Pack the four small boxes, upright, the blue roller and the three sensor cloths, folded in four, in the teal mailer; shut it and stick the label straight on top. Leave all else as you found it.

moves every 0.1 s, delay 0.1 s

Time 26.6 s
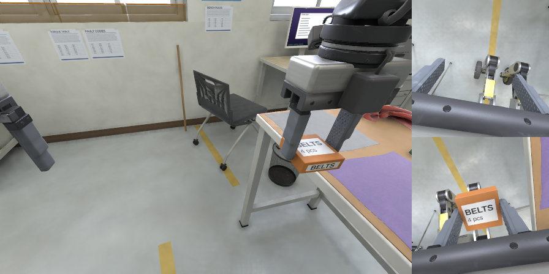C535 R540543301500600500599500516059e608501282 L427548296500600500599500516110e388489234 E491536

R501500500 B508499470
L501500500 B509499464
B511500458
B513500452
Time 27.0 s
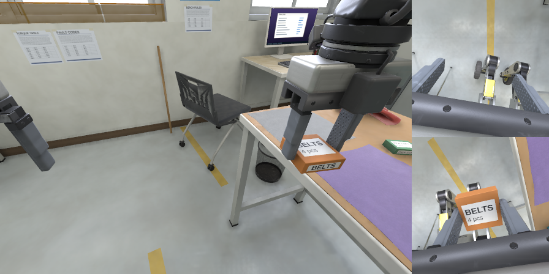C535 R540543301500600500599500516059e607501283 L427548296500600500599500516110e388488232 E491536

B514499446
B515499441
B516499437
R500500500 B517499434
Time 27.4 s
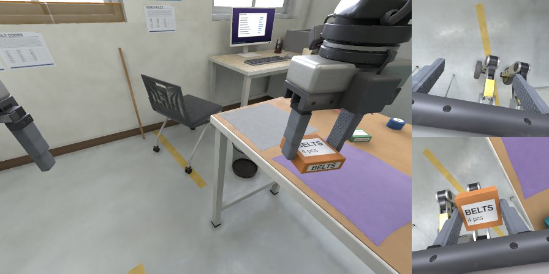C535 R540543301500600500599500516059e607501283 L427548296500600500599500516110e388488231 E491536

L500500501 B518499430
B519499426
B520499423
B520498421
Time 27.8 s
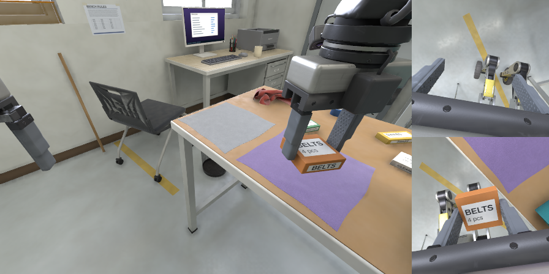C535 R540543301500600500599500516059e607501284 L427548296500600500599500516110e389488230 E491536

B520498419
L501500500 B521498418
B521499417
B521499417
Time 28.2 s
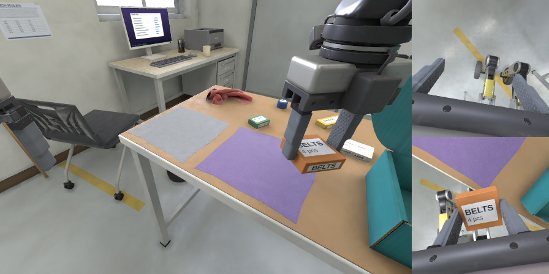C535 R540543301500600500599500516059e607501284 L427548296500600500599500516110e389488230 E491536

B521498418
B521498419
B520499421
B520499423
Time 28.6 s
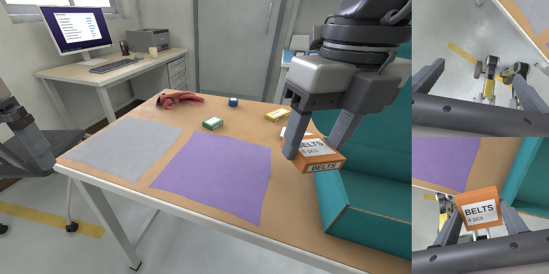C535 R540543301500600500599500516059e607501284 L427548296500600500599500516110e389488230 E491536

B519499425
L500500500 B518499428
B517499432
B517499436
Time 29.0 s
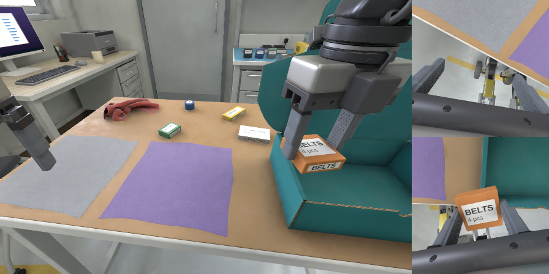C535 R540543301500600500599500516059e607501284 L427548296500600500599500516110e389488231 E491536

B516499441
B514499446
B512499451
B511499456
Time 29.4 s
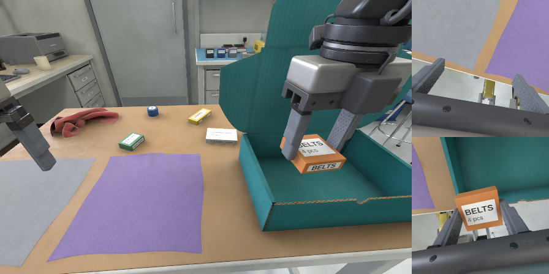C535 R540543301500600500599500516059e607501283 L427548296500600500599500516110e389488232 E491536

B510500462
L499500499 B508500468
B506500475
B505500482
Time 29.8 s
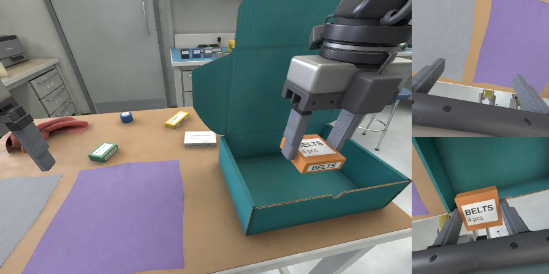C535 R540543301500600500599500516059e608501282 L427548296500600500599500516110e389488233 E491536

R499500500 B503500488
hold
hold
hold
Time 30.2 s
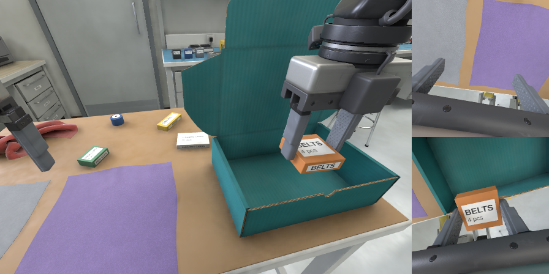C535 R540543301500600500599500516059e608501282 L427548296500600500599500516110e389488235 E491536

hold
hold
R497505502500499500500
R492511504
R488517506500498500500
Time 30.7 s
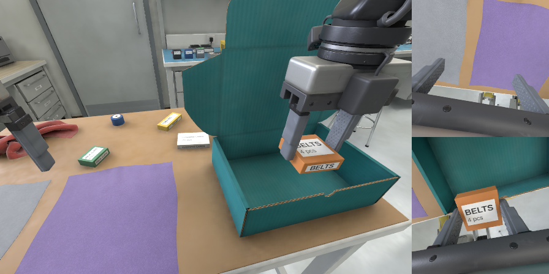C535 R539544301500600500599500516059e608501282 L427548296500600500599500516110e389489235 E491536

R486521508500497500500
R484523509500496500500
R485524508500496501500
R490526505e493504509
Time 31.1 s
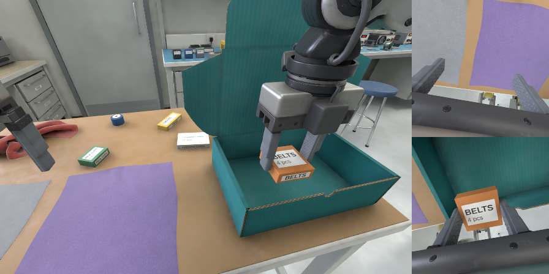C535 R533553304501600500598500521059e603502288 L427548296500600500599500516110e389488235 E491536

R496528502
R499528501
R500529500
R500528500
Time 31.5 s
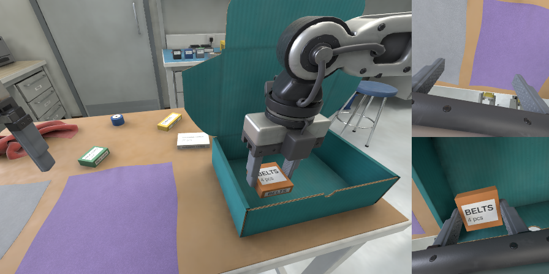C535 R530563306500600500597500523059e601506292 L427548296500600500599500516110e389489235 E491536

R500525500
R500521500
R500516500
R500511500e497502502
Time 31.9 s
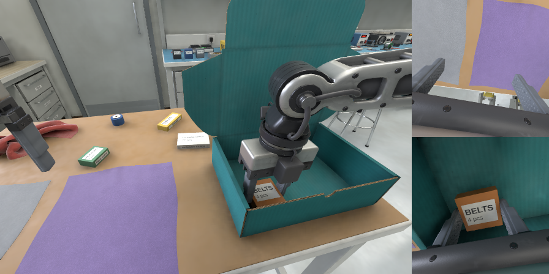C535 R530575306500600500597500522059e601511294 L427548296500600500599500516110e389489235 E491536

R500508500e498499501
hold
R500503500500500500500
hold
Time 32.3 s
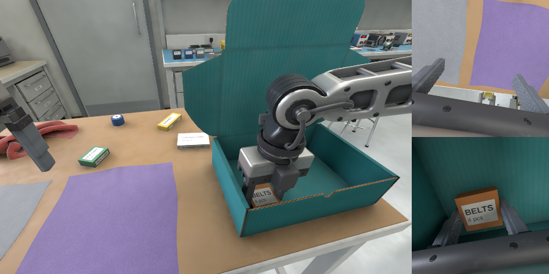C535 R530580306500600500597500522059e601511295 L427548296500600500599500516110e389489235 E491536

hold
R500502500500500500510
R500501500
R500500500
hold
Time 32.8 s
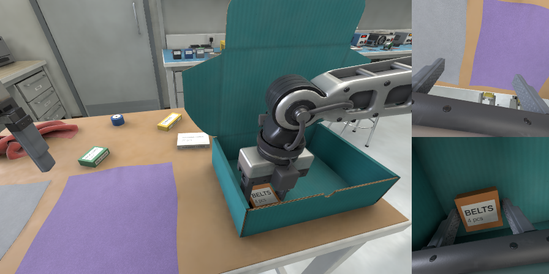C535 R530580306500600500597500522069e600511295 L427548296500600500599500516110e389489235 E491536

hold
hold
R500491500
R500481500
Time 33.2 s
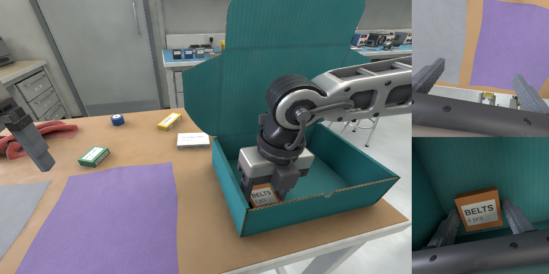C535 R530579306500600500597500522069e601511295 L427548296500600500599500516110e389489235 E491536

R500470500
R501463500
R503461500
R507463499e505487488
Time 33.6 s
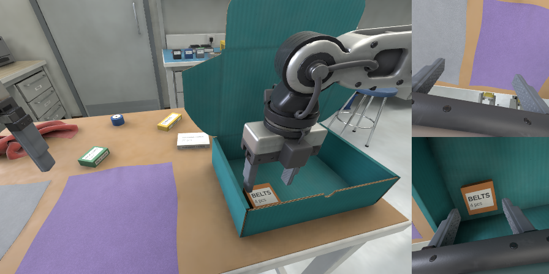C535 R531565306500600500597500522069e602507292 L427548296500600500599500516110e389489235 E491536

R517468496
R527474493
R533479492499499500500
R535482493
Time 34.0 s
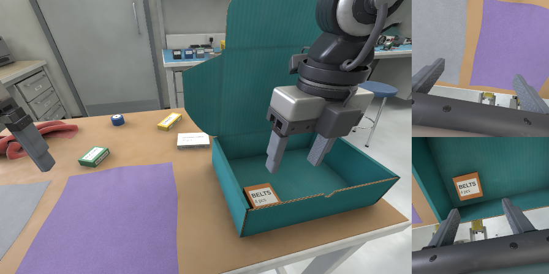C535 R538553304500600501597500522069e607504285 L427548296500600500599500516110e389489235 E491536

R537487493500499500500
R538491492500498500500
R539493492500497499500
R539494493
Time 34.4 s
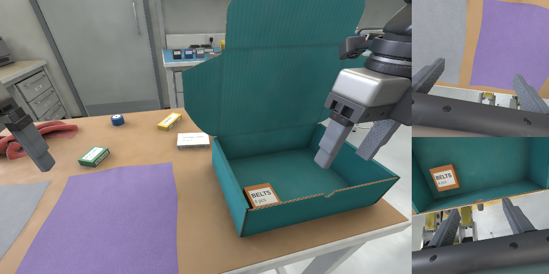C535 R556546300499600500597501525069e619512274 L427548296500600500599500516110e388489235 E491536

R535495493500498499500
R531495494e511514479
R527496496500499499500e509507478
R520497497500499499500e506501481
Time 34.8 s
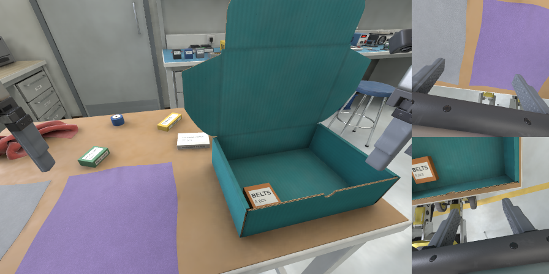C535 R571543297500600500596500527069e625521264 L427548296500600500599500516110e388489235 E491536

R514498497e504500486
R508498498500499500500e502499491
R504499500e501498495
hold
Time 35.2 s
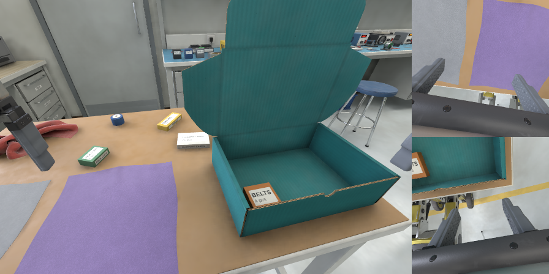C535 R577542296499600500596500529069e627521257 L427548296500600500599500516110e389488235 E491536

hold
hold
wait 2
L499499500
L497499500
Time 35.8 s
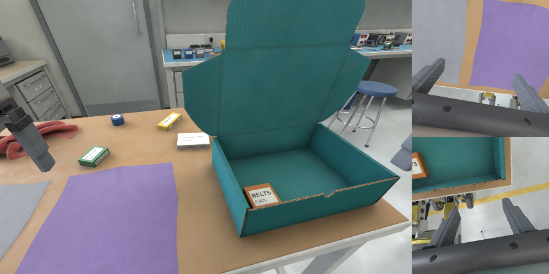C535 R577543296500600500596500529069e627521257 L427548296500600500599500516110e389489235 E491536

L494498500501499500500
L492498499502498500500e499500491
L490497498502498499500e500499489
L488496498502498499500e498501489
